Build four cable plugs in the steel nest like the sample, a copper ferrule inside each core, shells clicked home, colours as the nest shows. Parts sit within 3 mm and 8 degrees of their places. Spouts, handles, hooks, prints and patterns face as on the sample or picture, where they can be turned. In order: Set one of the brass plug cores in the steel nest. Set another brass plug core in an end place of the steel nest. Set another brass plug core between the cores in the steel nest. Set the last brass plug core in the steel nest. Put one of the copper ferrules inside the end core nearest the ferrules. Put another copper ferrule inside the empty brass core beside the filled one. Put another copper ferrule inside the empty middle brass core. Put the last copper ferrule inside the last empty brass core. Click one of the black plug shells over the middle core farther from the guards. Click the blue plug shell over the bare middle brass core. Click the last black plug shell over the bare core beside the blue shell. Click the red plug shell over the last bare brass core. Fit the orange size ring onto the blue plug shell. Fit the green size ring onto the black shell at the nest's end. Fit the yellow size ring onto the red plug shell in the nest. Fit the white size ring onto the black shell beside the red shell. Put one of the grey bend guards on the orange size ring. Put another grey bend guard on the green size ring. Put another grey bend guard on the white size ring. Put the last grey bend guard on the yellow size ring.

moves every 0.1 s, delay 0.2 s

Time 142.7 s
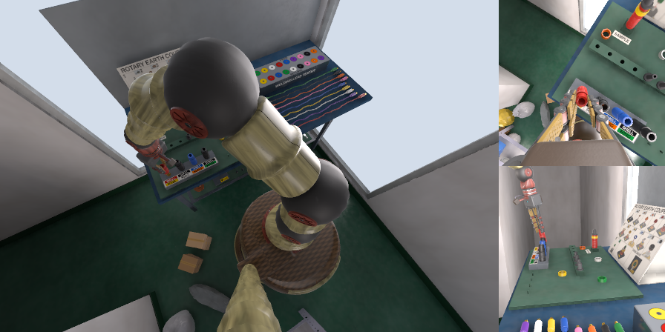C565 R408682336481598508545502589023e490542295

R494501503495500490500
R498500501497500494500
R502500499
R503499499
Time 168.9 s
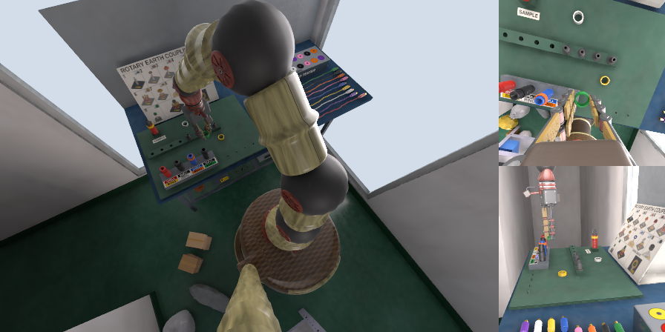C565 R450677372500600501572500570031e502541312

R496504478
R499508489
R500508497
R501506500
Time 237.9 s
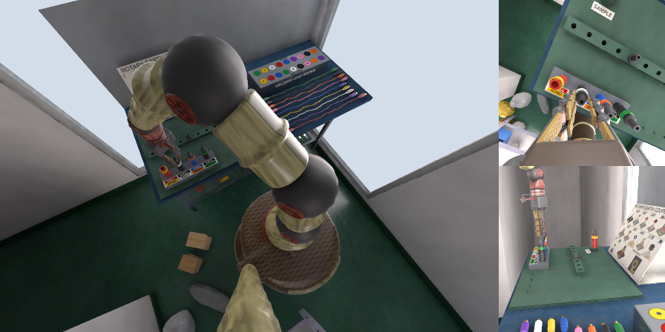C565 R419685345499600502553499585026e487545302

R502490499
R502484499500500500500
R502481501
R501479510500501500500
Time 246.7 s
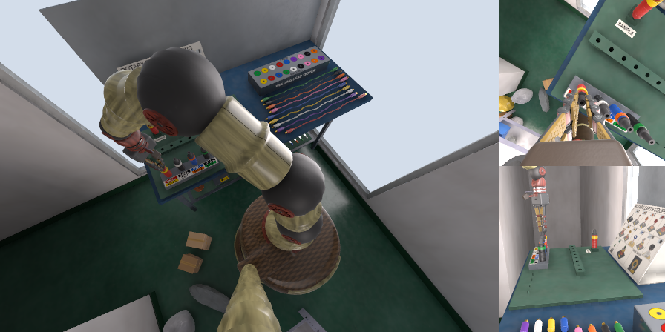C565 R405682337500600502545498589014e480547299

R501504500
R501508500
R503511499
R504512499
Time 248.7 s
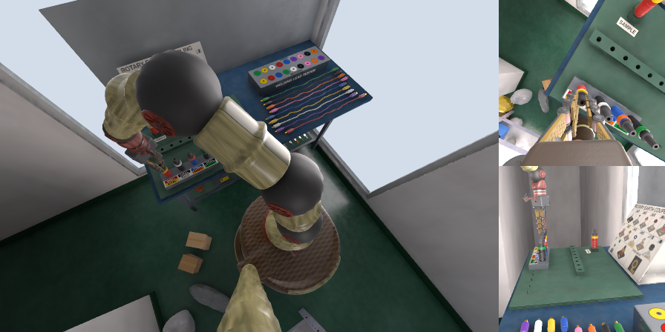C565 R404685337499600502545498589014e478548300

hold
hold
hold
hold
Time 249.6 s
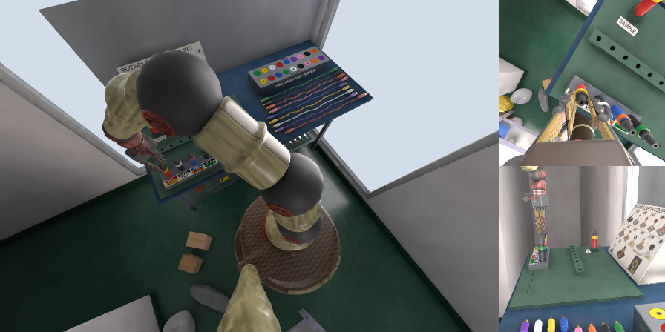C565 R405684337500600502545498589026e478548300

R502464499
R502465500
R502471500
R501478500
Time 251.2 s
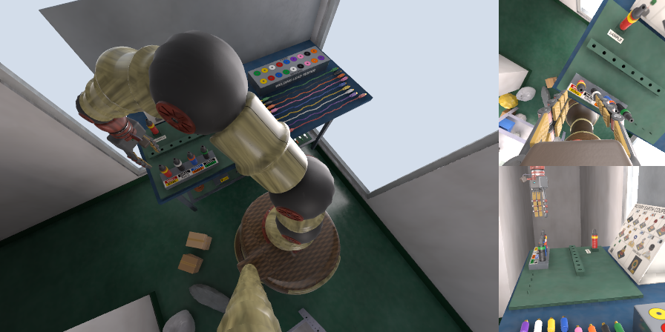C565 R404662337500600502545498589060e487540295

hold
hold
hold
hold
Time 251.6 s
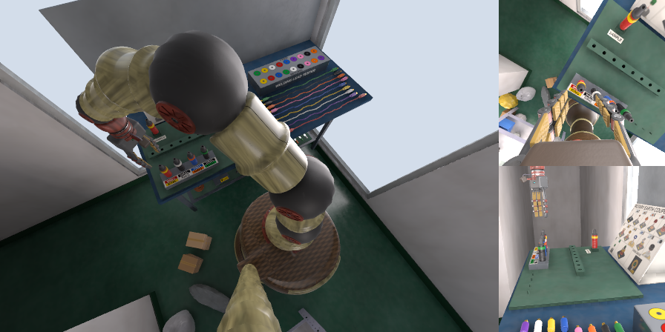C565 R404662337500600502545498589060e487540295

done
